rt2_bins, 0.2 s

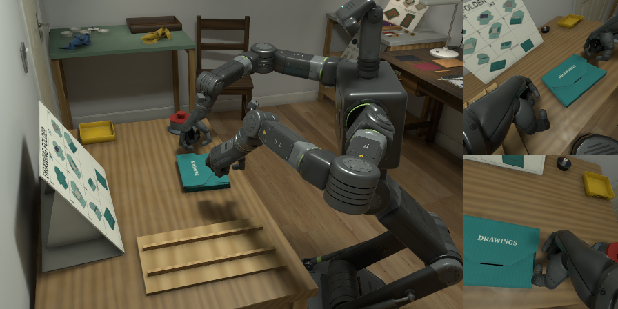R 539 2 36, -36 23 -90, 93 3 -36, 18, tips 17 24 106, 17 70 108, 6 44 74, -10 40 66, -22 39 60. L 416 232 102, -7 -35 -93, -99 -8 10, 16, tips 17 -25 107, 17 -69 108, 6 -43 75, -10 -40 66, -22 -39 59. Base. Camera 294 1321 783, 9 -86 -50, -99 -11 2

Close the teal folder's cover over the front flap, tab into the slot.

0 128 131 117 123 132 113 208 128 128 128 128 128 128 128 128 128 128 128 128 128 128 128 128 128 128 128 128 128 209 128 128 128 128 128 128 128 128 128 128 128 128 128 128 128 128 128 128
